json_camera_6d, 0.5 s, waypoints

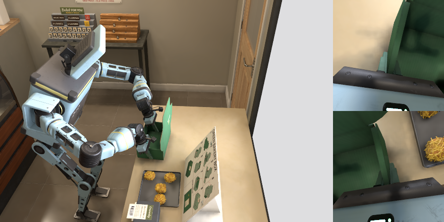R -89 262 1674, 38 77 51, -18 61 -77, 9. L -62 119 1860, 38 77 51, -18 60 -78, 9. Base. Camera 1259, -2 -79 -61
{"right": {"position": [-0.089, 0.262, 1.674], "rotation": [0.905, -0.205, -0.373, -0.181, 0.607, -0.774], "gripper": 0.009}, "left": {"position": [-0.062, 0.119, 1.860], "rotation": [0.908, -0.199, -0.370, -0.185, 0.601, -0.777], "gripper": 0.009}, "base": [0.000, 0.000, 0.000]}

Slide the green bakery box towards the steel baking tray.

{"right": {"position": [-0.089, 0.265, 1.676], "rotation": [0.905, -0.205, -0.373, -0.181, 0.607, -0.774], "gripper": 0.033}, "left": {"position": [-0.062, 0.122, 1.862], "rotation": [0.907, -0.199, -0.372, -0.187, 0.602, -0.777], "gripper": 0.032}, "base": [0.000, 0.000, 0.000]}
